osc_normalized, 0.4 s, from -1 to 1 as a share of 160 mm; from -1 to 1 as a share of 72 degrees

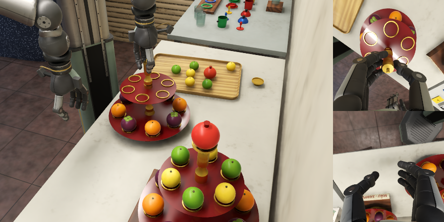R 419 -285 985, -1 0 -100, -54 84 1, 44, tips 0 -31 145, 23 29 146, 0 30 146, -23 29 146. L 424 -5 1050, 1 1 -100, 96 -27 0, 20, tips 0 18 145, 23 -10 145, 0 -19 147, -23 -12 145. Base. Camera 1198 -473 1585, -63 45 -63, 58 82 0

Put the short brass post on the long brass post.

[0.000, 0.000, 0.000, 0.000, 0.000, 0.000, 0.30, 0.000, 0.000, 0.000, 0.000, 0.000, 0.000, 0.000, 0.000, 0.000, 0.000, 0.000, 0.000, -0.016, -0.006, -0.001, 0.001, 0.003, -0.665, 0.93, 0.000, 0.000, 0.000, 0.000, 0.000, 0.000, 0.000, 0.000, 0.000, 0.000, 0.000, 0.000, 0.000, 0.000, 0.000]
